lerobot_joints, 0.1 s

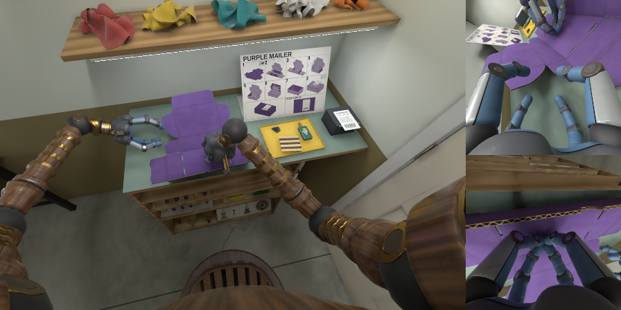R joints 43 21 -77 115 23 -92 -7, 604 20 879, 31 30 -90, 55 72 43, 2, tips 0 -8 174, 11 2 176, 0 13 177, -12 2 177. L joints 62 54 -87 71 122 -74 -6, 710 245 928, 5 -91 -41, -100 -3 -7, 80, tips 0 49 179, 50 0 179, 0 -50 179, -50 0 179. Torso joints 413. Base. Head -7 57. Camera 104 -6 1644, 53 -7 -84, -13 -99 0
{"right_j1.pos": 42.9, "right_j2.pos": 20.9, "right_j3.pos": -77.1, "right_j4.pos": 115.0, "right_j5.pos": 23.1, "right_j6.pos": -92.0, "right_j7.pos": -7.4, "right_grip.pos": 1, "right_thumb_x.pos": 0.0, "right_thumb_y.pos": -8.2, "right_thumb_z.pos": 174.3, "right_index_x.pos": 11.3, "right_index_y.pos": 2.3, "right_index_z.pos": 176.3, "right_middle_x.pos": -0.4, "right_middle_y.pos": 13.2, "right_middle_z.pos": 177.3, "right_ring_x.pos": -12.4, "right_ring_y.pos": 1.6, "right_ring_z.pos": 176.7, "left_j1.pos": 62.0, "left_j2.pos": 54.0, "left_j3.pos": -86.6, "left_j4.pos": 71.1, "left_j5.pos": 121.9, "left_j6.pos": -73.8, "left_j7.pos": -6.4, "left_grip.pos": 41, "left_thumb_x.pos": 0.0, "left_thumb_y.pos": 49.4, "left_thumb_z.pos": 178.8, "left_index_x.pos": 49.7, "left_index_y.pos": 0.1, "left_index_z.pos": 179.0, "left_middle_x.pos": -0.1, "left_middle_y.pos": -49.8, "left_middle_z.pos": 178.9, "left_ring_x.pos": -49.7, "left_ring_y.pos": 0.0, "left_ring_z.pos": 178.6, "t1.pos": 412.8, "forward.pos": 0.0, "left.pos": 0.0, "turn_left.pos": 0.0, "pan.pos": -7.3, "tilt.pos": 57.2}

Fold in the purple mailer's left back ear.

{"right_j1.pos": 42.7, "right_j2.pos": 20.8, "right_j3.pos": -77.2, "right_j4.pos": 114.4, "right_j5.pos": 22.8, "right_j6.pos": -91.5, "right_j7.pos": -7.5, "right_grip.pos": 0, "right_thumb_x.pos": 0.0, "right_thumb_y.pos": -11.6, "right_thumb_z.pos": 176.2, "right_index_x.pos": 8.7, "right_index_y.pos": 0.3, "right_index_z.pos": 175.2, "right_middle_x.pos": 0.4, "right_middle_y.pos": 8.9, "right_middle_z.pos": 175.1, "right_ring_x.pos": -9.6, "right_ring_y.pos": -0.4, "right_ring_z.pos": 175.4, "left_j1.pos": 63.9, "left_j2.pos": 54.6, "left_j3.pos": -88.2, "left_j4.pos": 77.3, "left_j5.pos": 114.7, "left_j6.pos": -73.5, "left_j7.pos": -18.0, "left_grip.pos": 41, "left_thumb_x.pos": 0.0, "left_thumb_y.pos": 49.2, "left_thumb_z.pos": 178.8, "left_index_x.pos": 49.0, "left_index_y.pos": 0.1, "left_index_z.pos": 179.0, "left_middle_x.pos": -0.1, "left_middle_y.pos": -49.3, "left_middle_z.pos": 178.9, "left_ring_x.pos": -49.4, "left_ring_y.pos": 0.7, "left_ring_z.pos": 178.6, "t1.pos": 411.7, "forward.pos": 0.0, "left.pos": 0.1, "turn_left.pos": 0.0, "pan.pos": -7.3, "tilt.pos": 57.2}
